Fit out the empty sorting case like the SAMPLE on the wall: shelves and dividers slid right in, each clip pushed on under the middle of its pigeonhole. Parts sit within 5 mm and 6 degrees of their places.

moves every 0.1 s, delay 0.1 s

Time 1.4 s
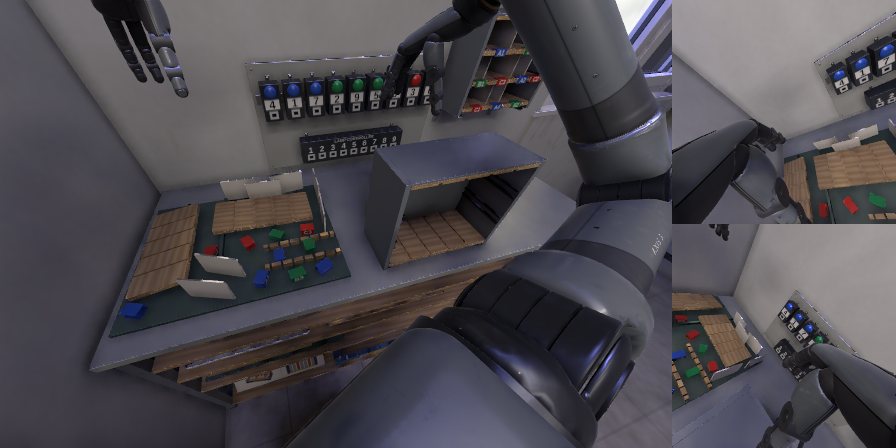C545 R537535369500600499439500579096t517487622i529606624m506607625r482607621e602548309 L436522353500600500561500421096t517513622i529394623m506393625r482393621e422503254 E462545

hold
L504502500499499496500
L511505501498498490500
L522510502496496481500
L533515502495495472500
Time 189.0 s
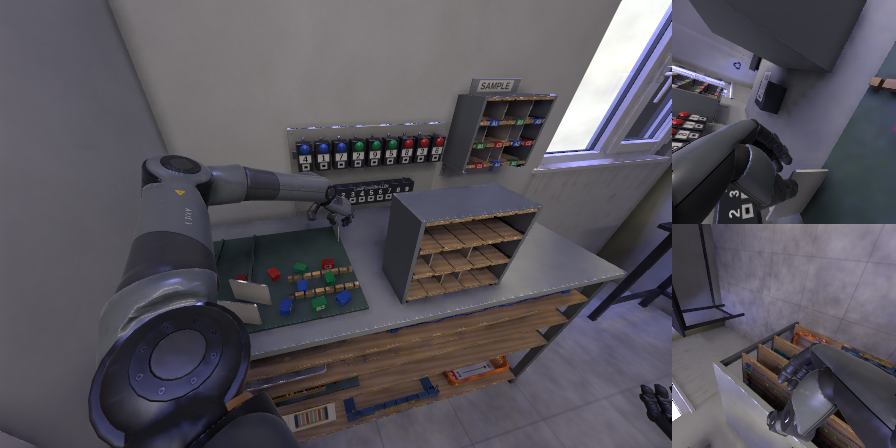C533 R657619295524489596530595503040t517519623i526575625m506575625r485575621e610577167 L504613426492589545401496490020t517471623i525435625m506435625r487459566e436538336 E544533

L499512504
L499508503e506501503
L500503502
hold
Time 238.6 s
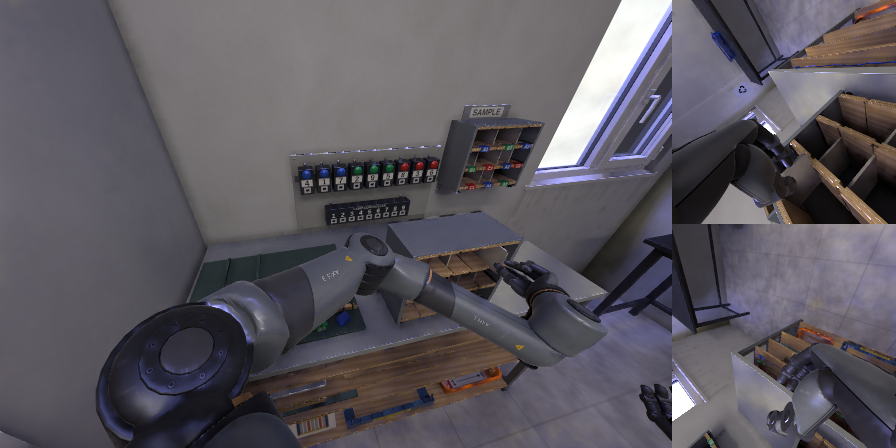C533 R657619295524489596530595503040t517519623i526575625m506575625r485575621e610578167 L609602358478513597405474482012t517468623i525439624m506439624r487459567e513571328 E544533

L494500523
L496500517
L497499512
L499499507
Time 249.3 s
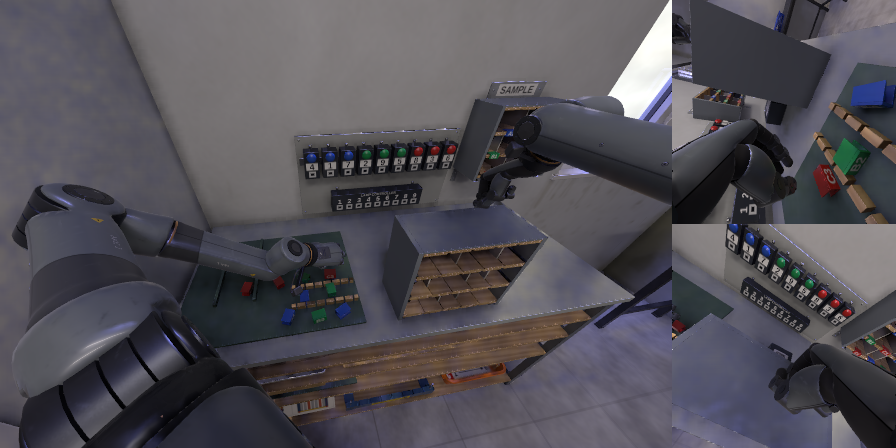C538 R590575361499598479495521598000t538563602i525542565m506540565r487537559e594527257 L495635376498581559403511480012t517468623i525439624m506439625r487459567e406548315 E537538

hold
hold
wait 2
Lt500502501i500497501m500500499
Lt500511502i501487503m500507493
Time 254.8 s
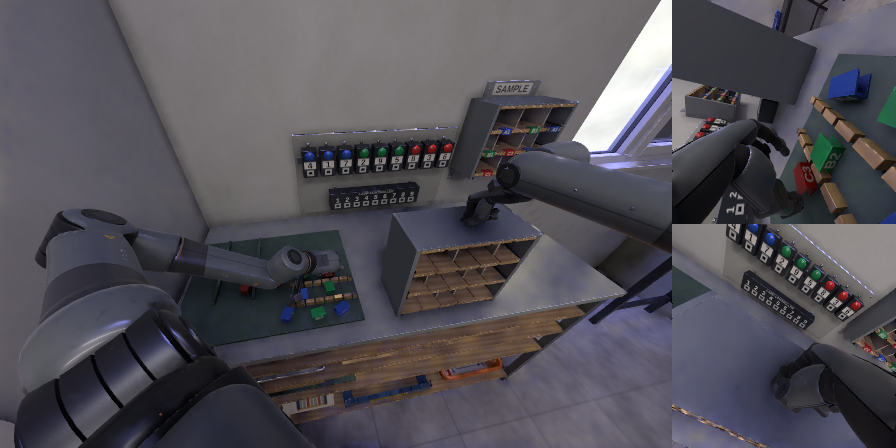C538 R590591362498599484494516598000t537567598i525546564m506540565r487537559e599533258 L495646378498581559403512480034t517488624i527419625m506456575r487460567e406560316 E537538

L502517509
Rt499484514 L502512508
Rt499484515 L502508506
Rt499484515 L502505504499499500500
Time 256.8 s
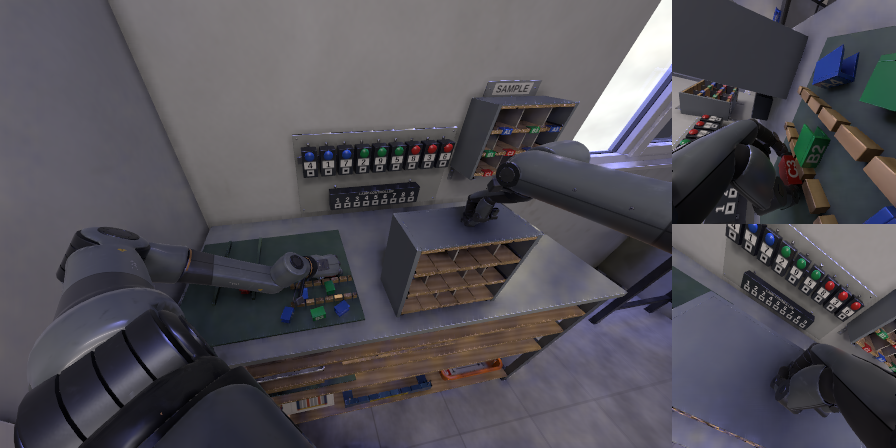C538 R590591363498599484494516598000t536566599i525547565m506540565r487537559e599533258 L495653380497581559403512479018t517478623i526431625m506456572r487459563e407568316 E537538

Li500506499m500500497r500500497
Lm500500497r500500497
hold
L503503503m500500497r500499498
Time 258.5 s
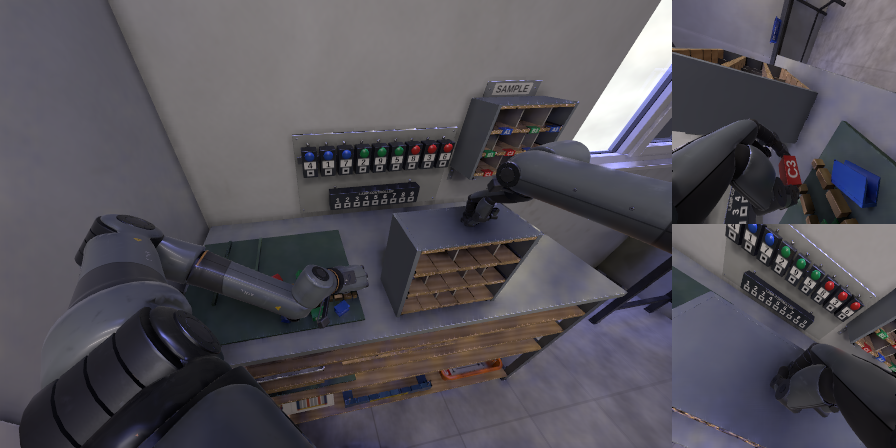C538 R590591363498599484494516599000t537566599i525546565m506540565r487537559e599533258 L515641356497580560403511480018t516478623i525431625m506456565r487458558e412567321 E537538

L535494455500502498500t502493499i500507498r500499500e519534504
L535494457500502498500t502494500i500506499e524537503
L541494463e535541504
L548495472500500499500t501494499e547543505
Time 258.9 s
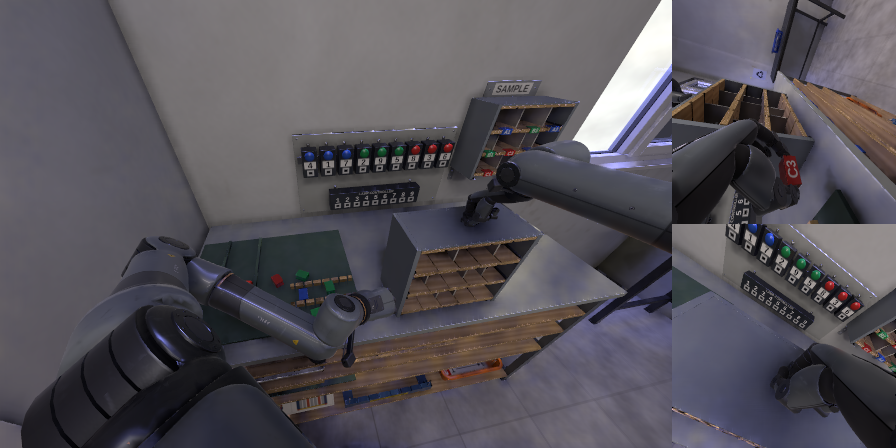C538 R590591363498599484494516599000t537566599i525546565m506540565r487537559e599533258 L530637335501580560402514483018t517478623i525432625m506456565r487458558e421582323 E537538

Rt501480516 L555495483500498500500e558539505
L559495494501497501500e565530504
L561495504501496501500t501493499i500507498e567520503
L560496510501495501500t501492499i499508498m500499499r500500499e565512500
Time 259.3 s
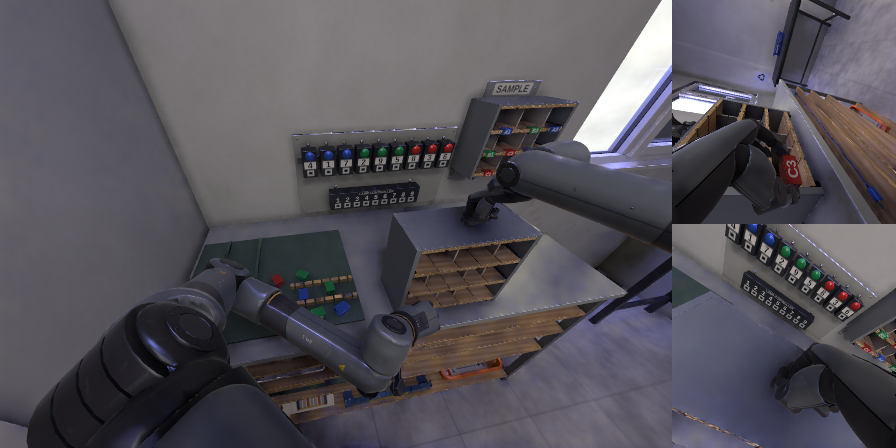C538 R590591363498599484494516598000t537565599i525546565m506540565r487537559e599533258 L552634326499579562403514481018t517478623i525431625m506456565r487458558e446598325 E537538

Rt500481517 L560496514501494501500t501490498i499509497e563506497
L557496517501495501500t501489498i499510497m500499498e557499496
Ri500499501 L542498523501496501500t502487497i499511497m500500499e539495498
L524500529t502486497i499512497e518493502
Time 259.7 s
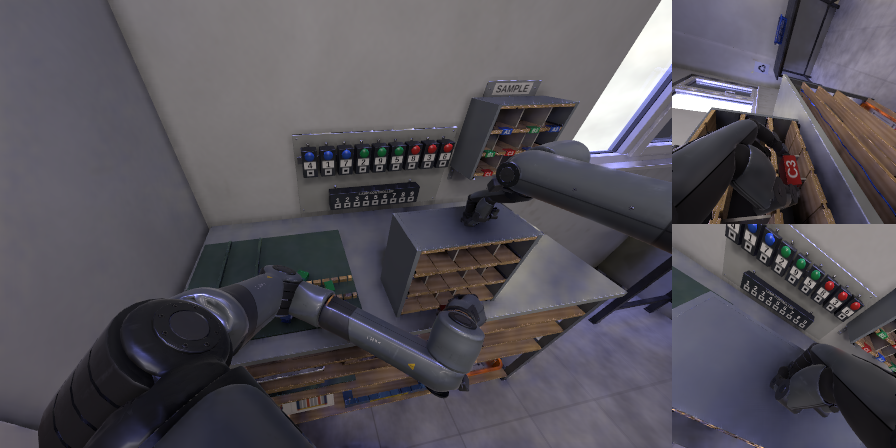C538 R590591363498599484494516599000t537565599i525546565m506540565r487537559e599533258 L577632330492577563404512473017t516478623i525433624m506455564r486458557e473601324 E537538

L509501526
Rt500480517 L502502520
L501503511t502490498i499510497r500499499
Ri500501500 Lt502494499i499506499m500500499
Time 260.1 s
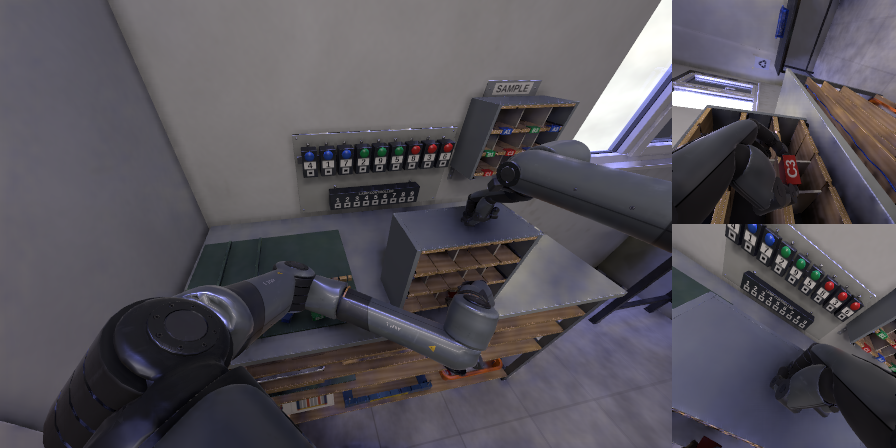C538 R590591363498599484494516599000t537565600i525546566m506540565r487537559e599533258 L583630339491577563405512472016t516477623i525433624m506455564r486458557e477599325 E537538

L502503504500499500500t502496500i499505500m500501500
Lm500500501r500501501
Ri500500499 Li500505499
L502503503499500500500t501494499m500500501
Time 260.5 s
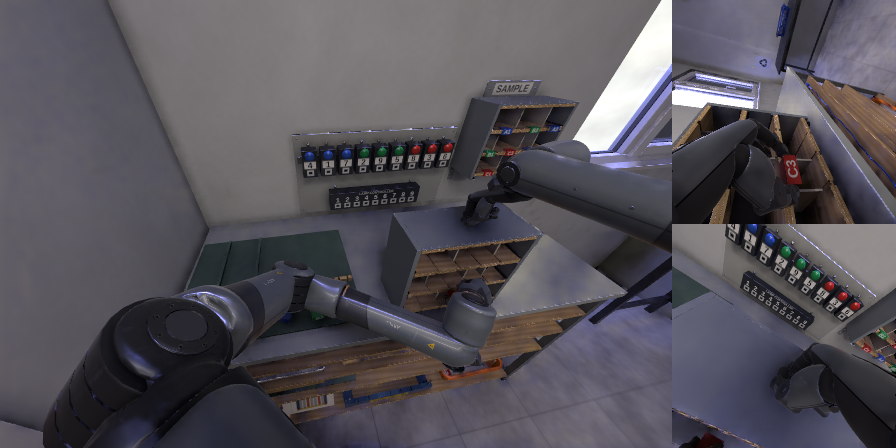C538 R590591363498599484494516599000t537565599i525547565m506540565r487537559e599533258 L583631339491577564405512471018t517478624i525433625m506455564r486457556e477599325 E537538

L501502504496500500500
L500502506493499500500
L500502507491498500500
Rt501480516 L500503507490497500500
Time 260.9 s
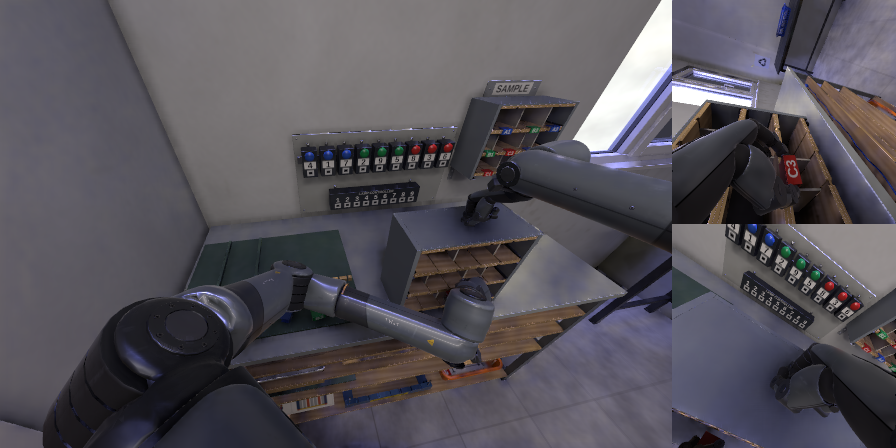C538 R590591363498599484494516599000t537565599i525547565m506540565r487537559e599533258 L582631340490581558405511469018t517478623i525432625m506455565r487458557e476599326 E537538

L500502509492498500500
L500502510495498500500
L500502510497499500500
L501503511
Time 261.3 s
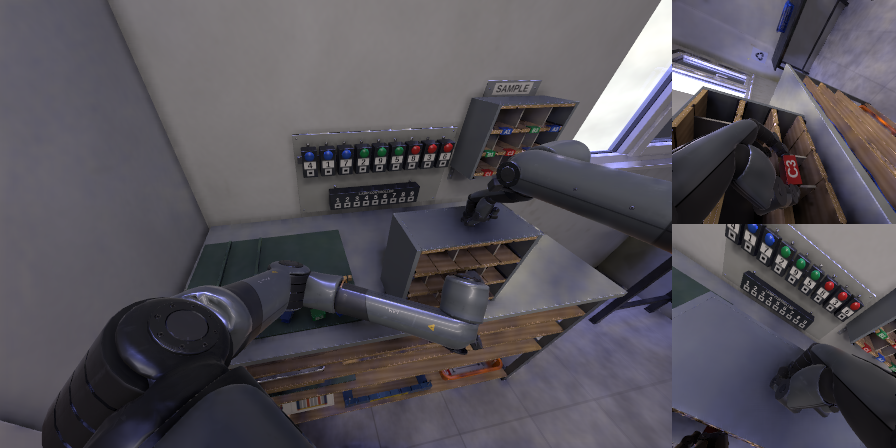C538 R590591363498599484494516599000t537565599i525547565m506540565r487537559e599533258 L581631342489586550406508466018t517478623i525432625m506455565r487458557e475599326 E537538

L501503512t500494499i500505499
Rt500479517 L500502513t500492499i500506499
L500502511t499491498i499507498m500500499
Lt501489498i500509498r500499499
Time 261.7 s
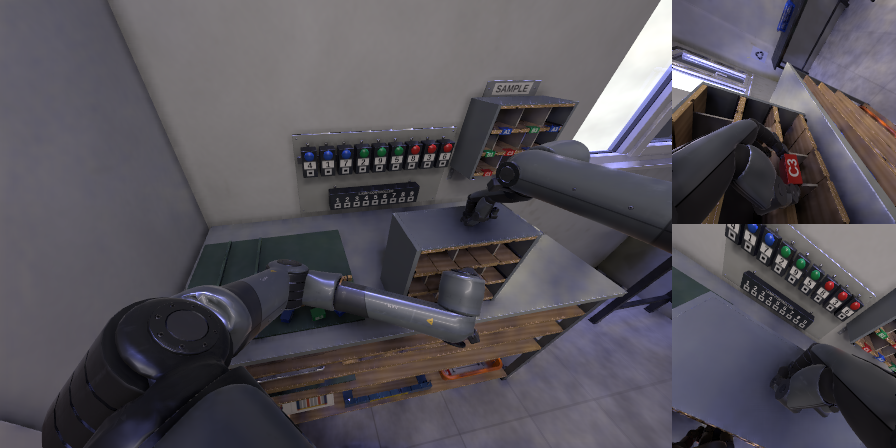C538 R590591363498599484494516599000t537565599i525547565m506540565r487537559e598533258 L581631344489587549406508466016t517477623i525434624m506455565r487458557e475598326 E537538

Lt501488498i499510497
Ri500499500 Lt502487498i499511497
Lt502490498i500508498
Lt501497499i500503499
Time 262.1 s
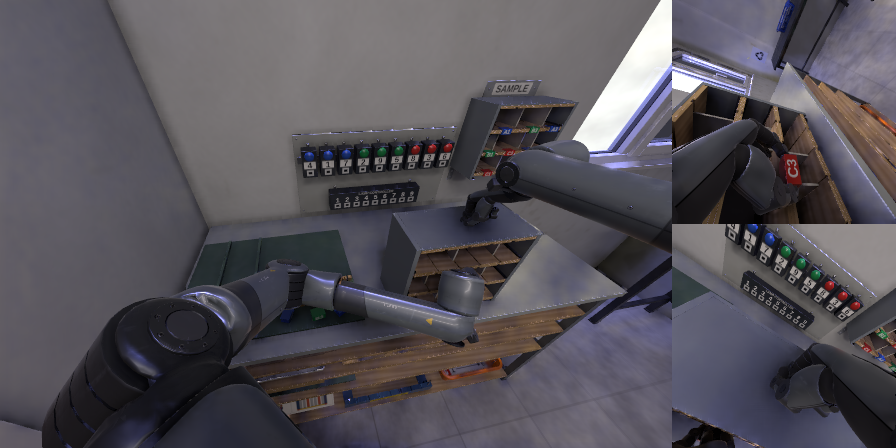C538 R589591363498599484494516599000t537565599i525546565m506540565r487537559e598533258 L581631344489586550406508466015t516477623i525434624m506455564r486457556e475598327 E537538

Lt500501500i500499500
Lt500501500i500498500
Ri500499500 Lt500502500i500498500
Lt500502500i500497500
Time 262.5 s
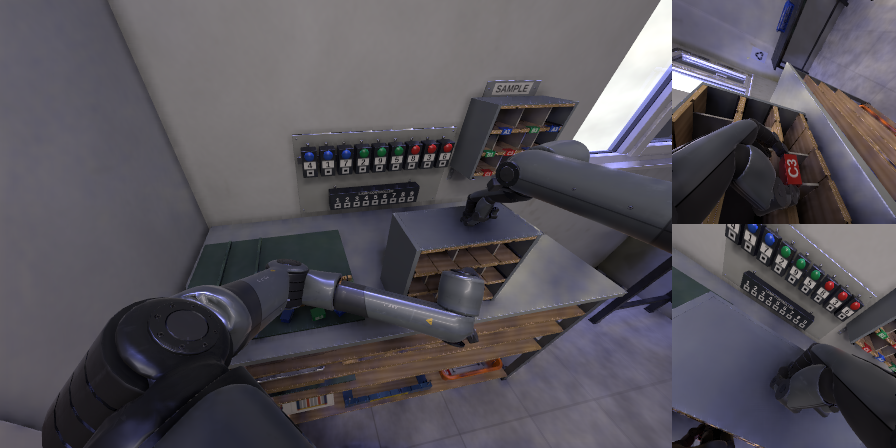C538 R589591363498599484494516599000t537565599i525546565m506540565r487537559e598533258 L581631344489586550406508466018t516478623i525433624m506455564r486457556e475598327 E537538

Lt500506500i501493501m500500502r500501502
Rt500478517 Lt500509500i501487501m500500506r500502504
Ri500499500 Lt501506500m500501507r500502509
Lm500501507
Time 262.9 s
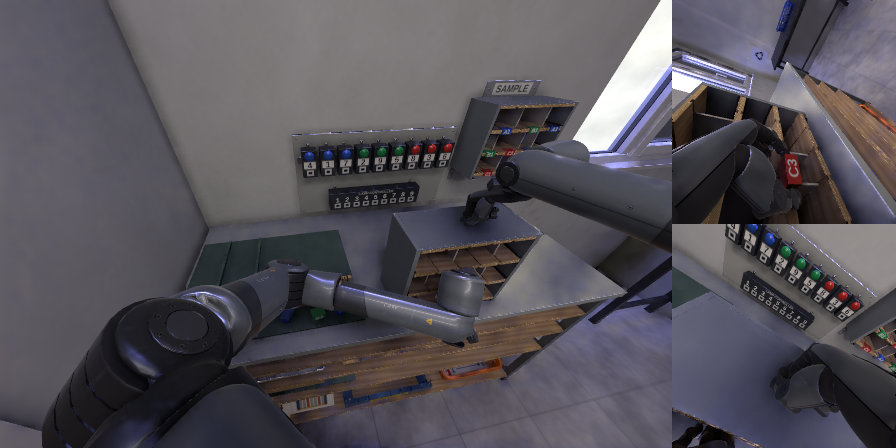C538 R589591363498599484494516599000t537565599i525546565m506540565r487537559e598533258 L581631344489586550406508466029t516485623i526424625m506456567r487459559e475598327 E537538

Lt501501500m500500505r500501506
Li500497500m500500504r500500507
Ri500499500 Li500497500r500500507
L502502504r500499506
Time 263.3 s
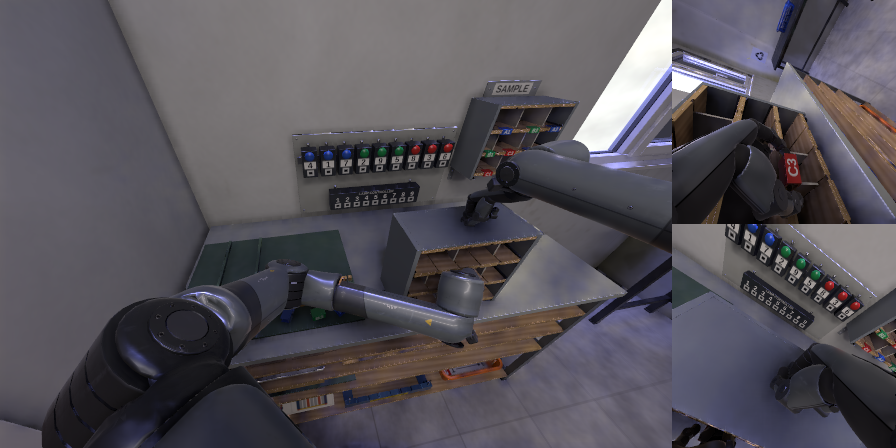C538 R590591363498599484494516599000t536565599i525546565m506540565r487537559e598533258 L581631344489586550406508466032t517487623i527420625m506456574r487460568e474598327 E537538

L503502500r500499504
L505502492i500500501
Ri500499500 L506502485500499500500i500502500r500501501
R502526496 L507502486507498500500r500500496
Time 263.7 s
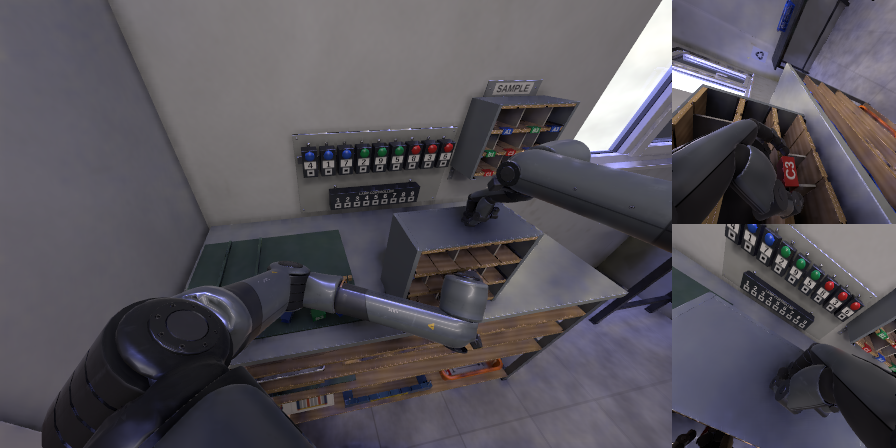C538 R590591363498599484494516598000t536564600i525545565m506540565r487537559e599533258 L581631341489586550407508465033t517487623i527418625m506456575r487460573e475599325 E537538

Ri500498500 L507503492515496499500r500500495
Rt500480516 L506504496519495499500r500500495e514501495
L505504498518495499500
L505503499514496500500
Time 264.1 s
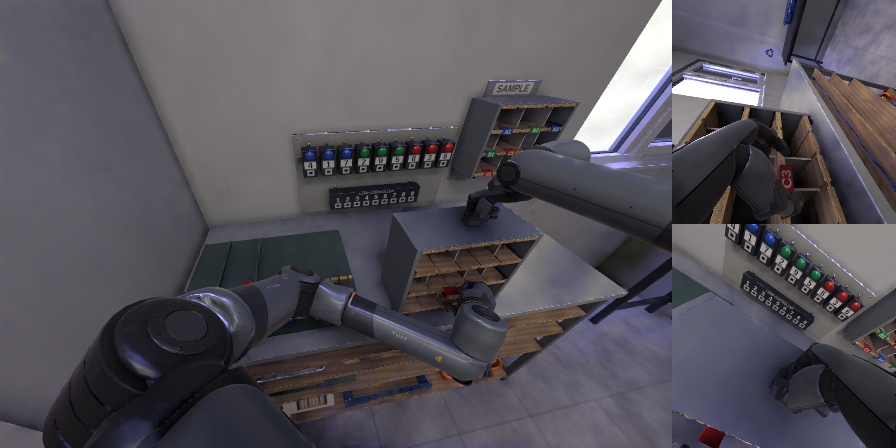C538 R590591363498599484494516598000t536564600i525544565m506540565r487537559e599533258 L583631337487571569409519463032t517487623i527420625m506456575r487460567e482600322 E537538

Rt501480516 L504503500510498500500t500497500i500503500
L503503502505499500500t500495500i500505500
L502503503
R501525496 Lt500496500i500505500
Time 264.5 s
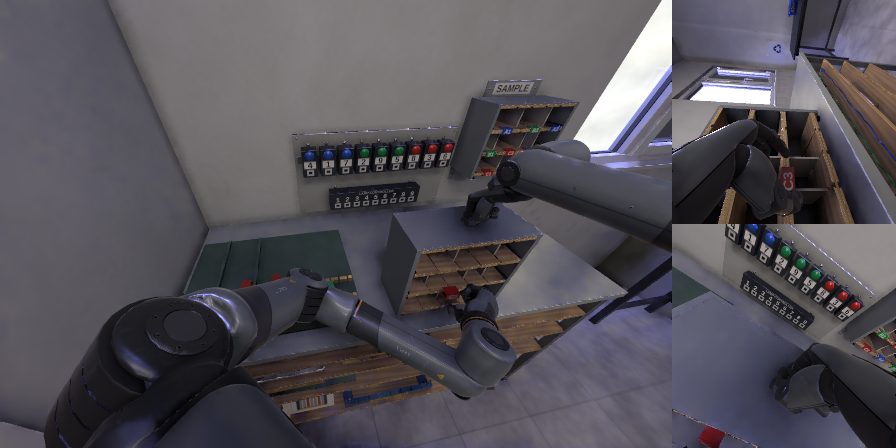C538 R590591363498599483494516598000t537564599i525544565m506540565r487537559e599533258 L584631336485564575410523462028t517484623i526424625m506456575r487460567e484601321 E537538

Lt500497500i500505500
Lt500497500
Lt500497500i500504500
Lt500496500i500504500
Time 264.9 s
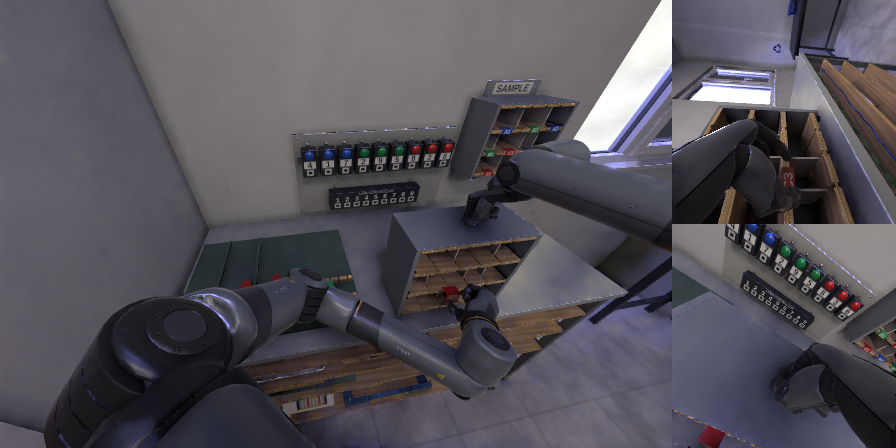C538 R590591363498599483494517598000t537564599i525544565m506540565r487537559e599533258 L584631336485564575410523462021t517480623i526429625m506456575r487460567e484601321 E537538

Li500504500
Lt500496500i500504500
Lt500496500i500504500
Rt500481516 Lt500496500i500504500
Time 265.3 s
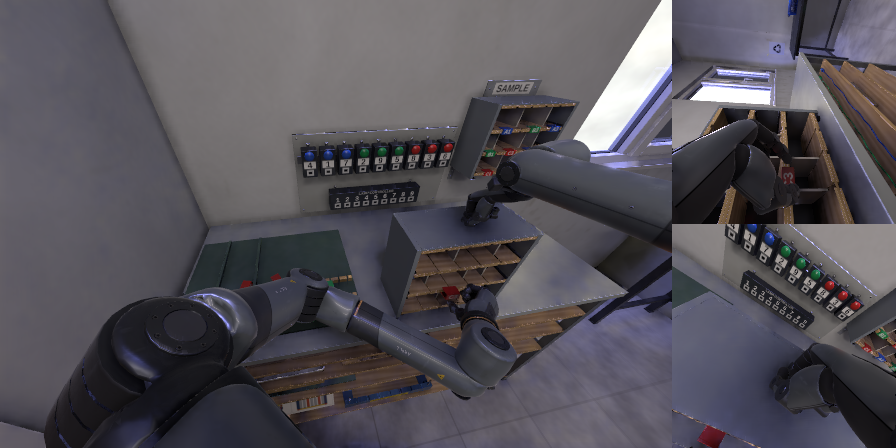C538 R590591363498599483494517598000t537564599i525544565m506540565r487537559e599533258 L584631336485564575410523462015t517477623i525434625m506456575r487460567e484601321 E537538

Lt500496500i500505500
Lt500496500i500505500
Lt500496500i500505500
Lt500496500i500505500
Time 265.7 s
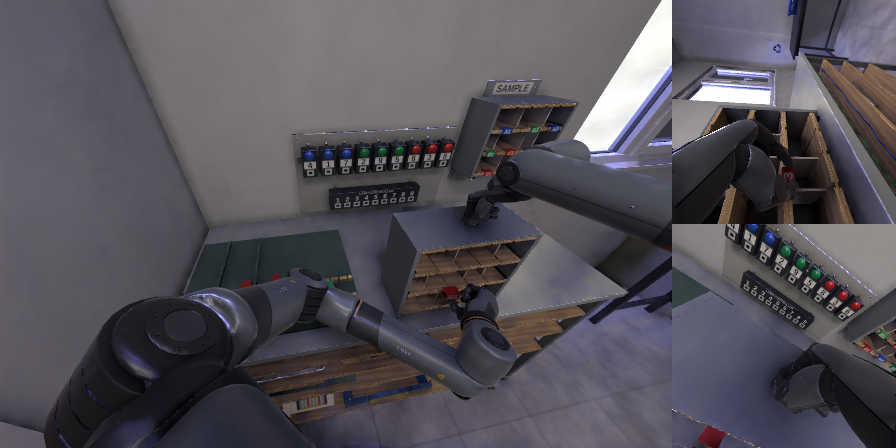C538 R590591363498599483494517598000t537564599i525544565m506540565r487537559e599533258 L584631336485564575410523462008t517472623i525439625m506456575r487460567e484601321 E537538

Lt500496500
Lt500496500
Lt500496500i500501500
Lt500496500
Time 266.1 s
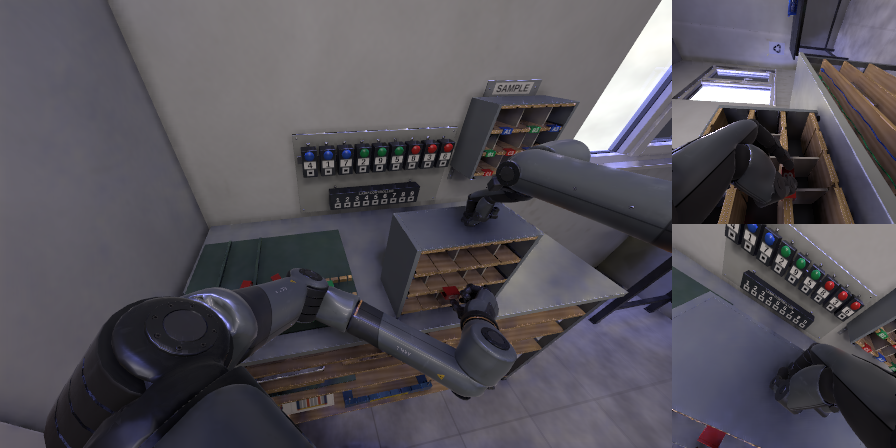C538 R590591363498599483494517598000t537564599i525544565m506540565r487537559e599533258 L584631336485564575410523462001t517467623i524443625m506456575r487460567e484601321 E537538

Lt500498499i500504499r500500499
Rt501481516 Lt500494498i499508497m500500498r500500498
L502502503t500499500i500501500m500499500r500499500
L501502505t500495499i500503499m500500499r500500499
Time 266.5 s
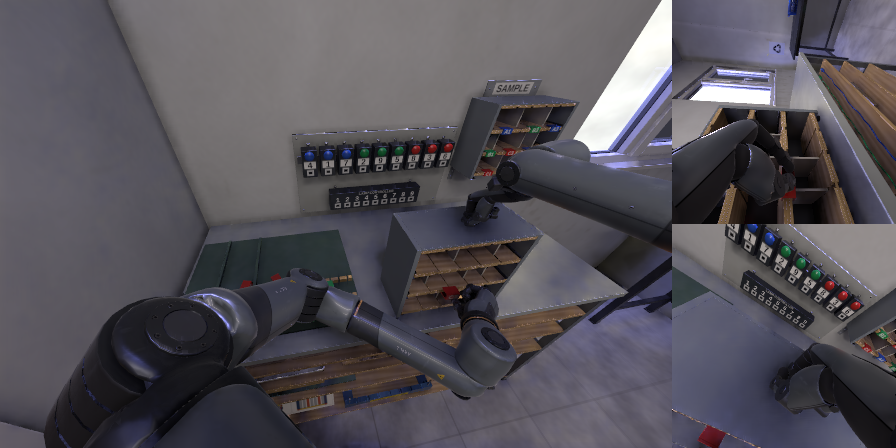C538 R590591363498599483494517598000t537564599i525544565m506540565r487537559e599533258 L584631336485564575410523462000t517463622i524449623m506456574r487460566e484601321 E537538

L501502507t501492498i500507497m500500497r500500497
Ri500500499 L500503510t499501501i500496501m500500501r500500501
L500503513t500503501
L499502517
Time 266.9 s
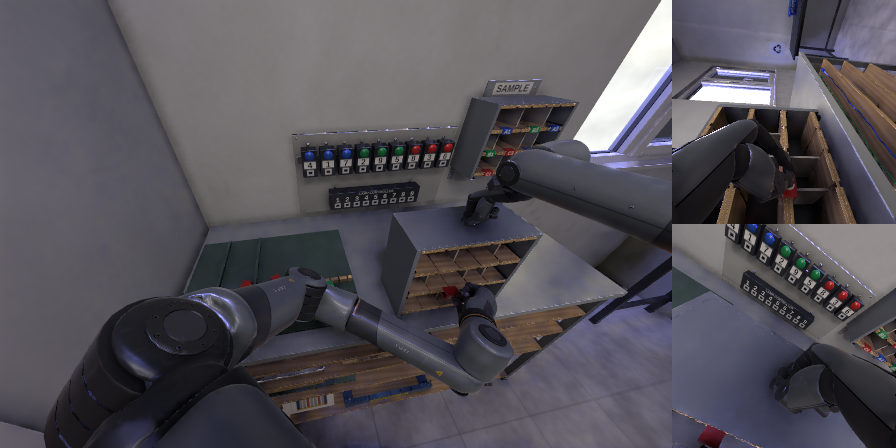C538 R589591363498599483494516598000t537565599i525544565m506540565r487537559e598533258 L583631338486564575410523463000t518460622i524447624m506456573r487460565e483600322 E537538

Rt501481516 L498503520t498504501
R502526497 L497503521t496503501
L497503522i501495502
Rt500480516 L497503520t495502501
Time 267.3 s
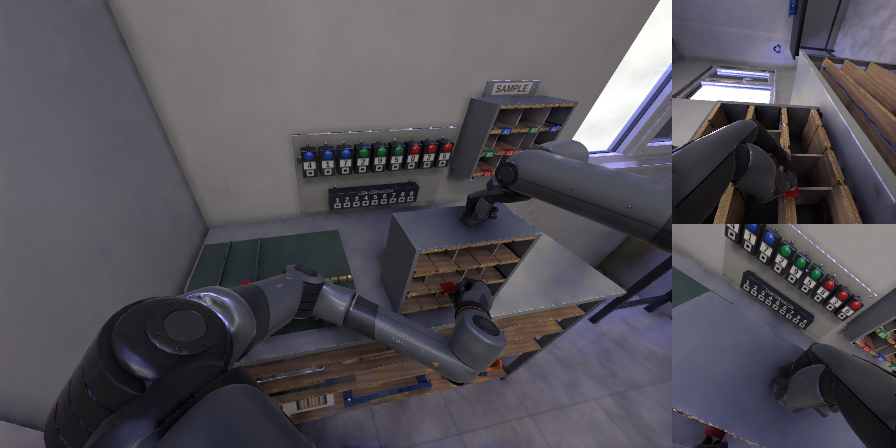C538 R589591363498599483494516598000t537565598i525544565m506540565r487537559e598534259 L583630343486565575410523463000t519464624i524447624m506456575r487460567e481600324 E537538

L498504518i500495502
Rt500480517 Lt495501500i501494502
Ri500500499 Lt494501500
R502526497t500479518 Li501493502
hold
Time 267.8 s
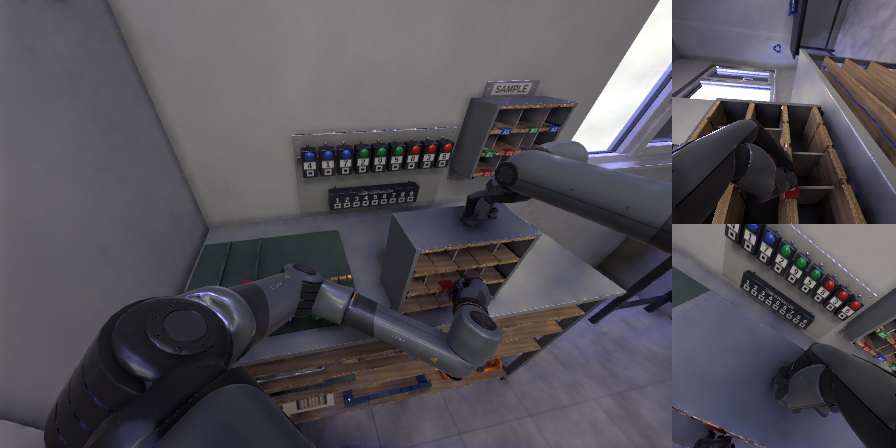C538 R589591363498599484495516598000t537566598i525545564m506540565r487537559e598534259 L583630344486565575410523463000t519464624i524446624m506456575r487460567e481599324 E537538

R502527498t500478518i500500499 L498504514t493500499i501492502
L499504508
L499502499501499501500t492503499i501490502
Rt500478518 L495492483501497504500t493510499i501485501e508500497
R501527497 L491480467502496508500t498516499i501485499e514499495
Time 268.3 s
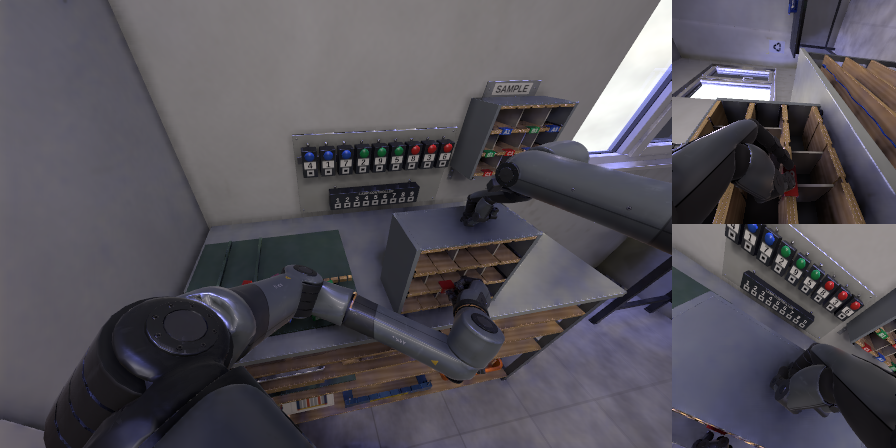C538 R590591363498599484495516599000t537564599i525545564m506540565r487537559e599533258 L582630341484564575410522462001t513465623i525438626m506456575r487460567e483600323 E537538

R502527496 L486469460503495512500t504517500i501488499e518499493
L480465463502494513500t505517501i501488499e520499492
L479467470501494512500
Rt500480518 L481473478501495511500t502506500e510514480
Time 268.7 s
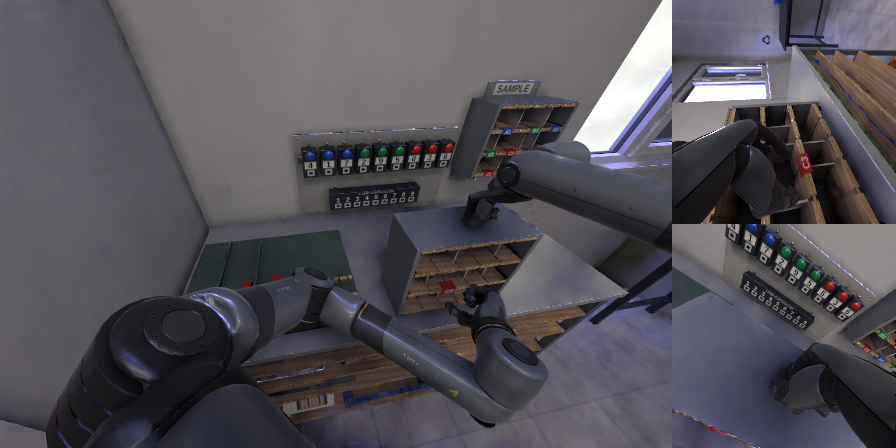C538 R590591363498599484494516599000t536564599i525545564m506540565r487537559e599534258 L573615324469558576411510456029t515484623i526422625m506456575r487460567e490599320 E537538

L481477482501496510500t501502500e502541451
Rt500481517 L468480490498498511500e489550440
L452482502495499513500e477541448
R502527497 L443489517492502513500e467527470
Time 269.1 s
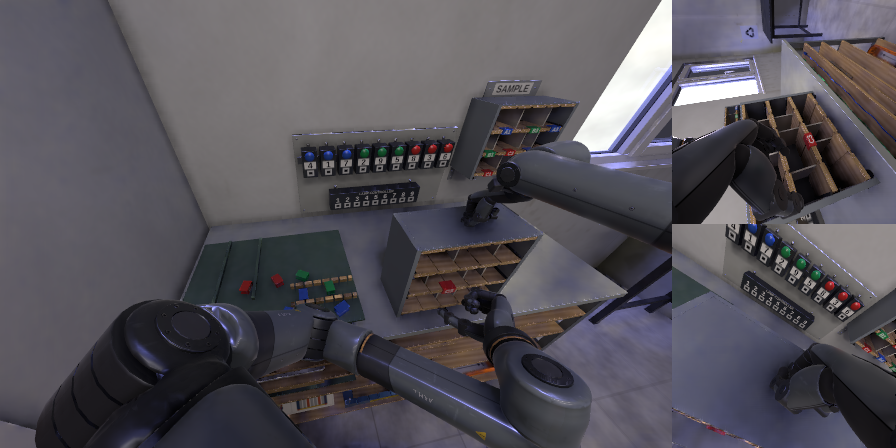C538 R590591363498599484494516599000t537565599i525545564m506540565r487537559e599534258 L563606317459554574412498453034t517488624i527419625m506456575r487460567e488613304 E537538

L443498528490504511500e458516490
L447505536489506508500e455513491
R501527497 L448509540488506506500e457514479
L451512541488507505500e465514469
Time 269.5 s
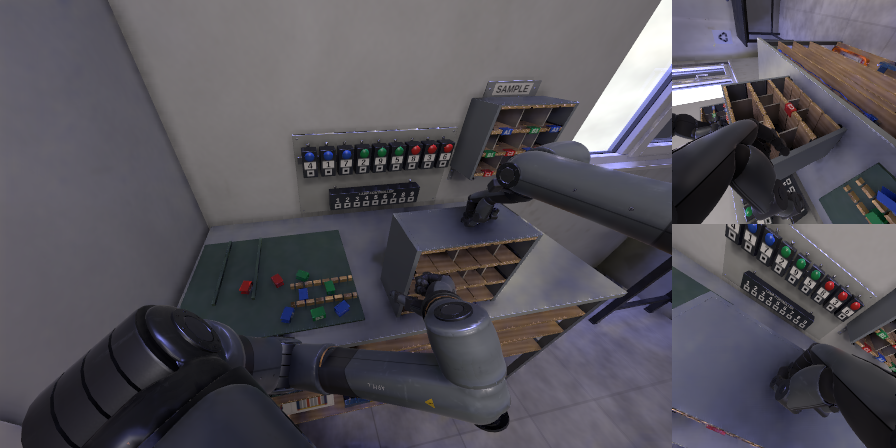C538 R590591363498599484494516599000t537565599i525546564m506540565r487537559e599534258 L538603326456558569411479461034t517488624i527419625m506456575r487460567e471622295 E537538

R502527497 L453514543488508504500e469508474
L453516543488509503500e469503485
L452517542488510502500e470500490
L452519540489511501500e472499490
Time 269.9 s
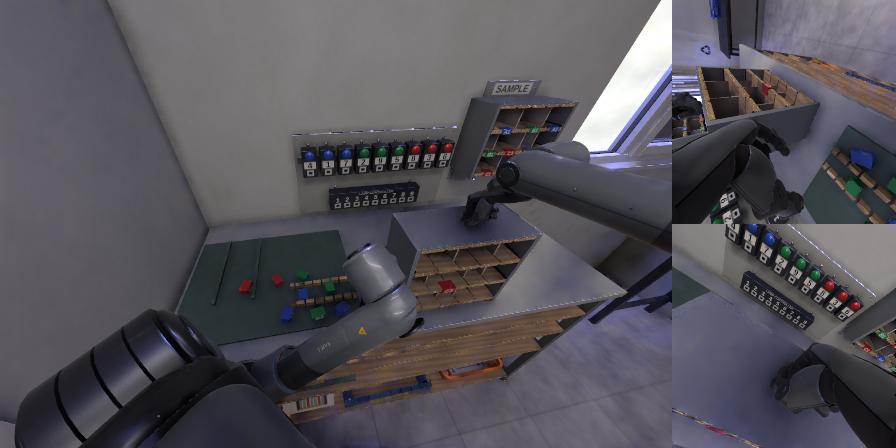C538 R590591363498599484494516599000t536565599i525546564m506540565r487537559e599533258 L513610345462569562408467479034t517488624i527419625m506456575r487460567e453626284 E537538

L452520538489513499500
L450521535490515498500e470495492
L448522533491516496500
L446525529491519493500
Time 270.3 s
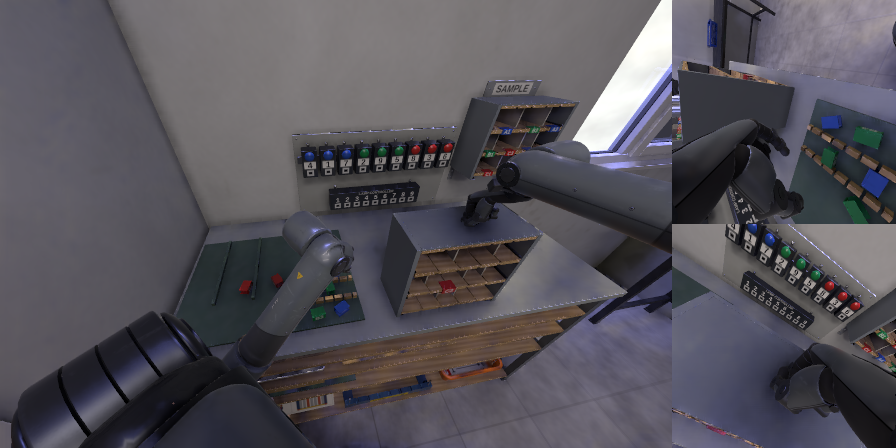C538 R590591363498599484494516599000t536565599i525546564m506540565r487537559e599533258 L494617358474578557405467501034t517488624i527419625m506456575r487460567e443625281 E537538

L446527525492521491500e481495497
L445530522493523489500e479493501
L445531518494525486500e462483506
L446531514494526483500e453474510
